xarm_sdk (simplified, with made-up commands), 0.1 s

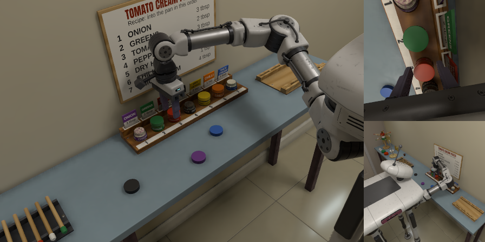R 699 203 776, -1 0 -100, 100 1 -1, 49. Base. Camera 16 618 1379, 65 -43 -63, -61 -79 -8
arm.set_servo_cartesian([698.9, 202.6, 776.4, -179.7, 0.2, 90.5])
arm.set_gripper_position(381)
base.move(0.0, 0.0, 0.0)

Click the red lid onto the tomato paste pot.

arm.set_servo_cartesian([700.0, 201.7, 779.3, -179.8, 0.2, 90.4])
base.move(0.0, 0.1, 0.0)
